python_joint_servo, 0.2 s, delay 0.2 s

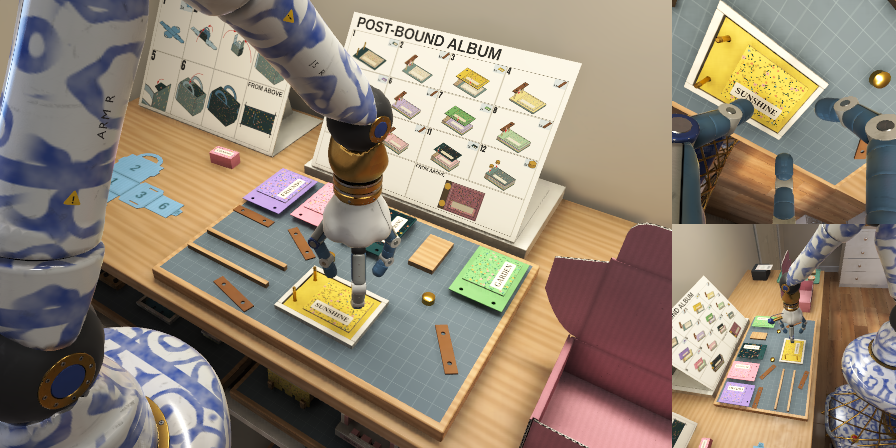R joints 2 23 -11 120 7 37 67, 440 -77 100, 1 0 -100, 9 -100 0, 60, tips 0 -38 147, 33 19 147, -34 20 147. Torso joints 530. Base. Camera -47 -367 658, 65 43 -63, 55 -83 0
arm.servo_j([0.039, 0.398, -0.187, 2.103, 0.121, 0.646, 1.169])
arm.gripper.move(0.060)
arm.move_thumb(0.000, -0.038, 0.147)
arm.move_index(0.033, 0.019, 0.147)
arm.move_middle(-0.034, 0.020, 0.147)
torso.move(0.530)
base.move(0.000, 0.000, 0.000)

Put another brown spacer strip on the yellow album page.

arm.servo_j([0.310, 0.494, -0.127, 1.945, 0.090, 0.697, 0.656])
arm.gripper.move(0.039)
arm.move_thumb(0.000, -0.026, 0.145)
arm.move_index(0.022, 0.012, 0.145)
arm.move_middle(-0.023, 0.013, 0.145)
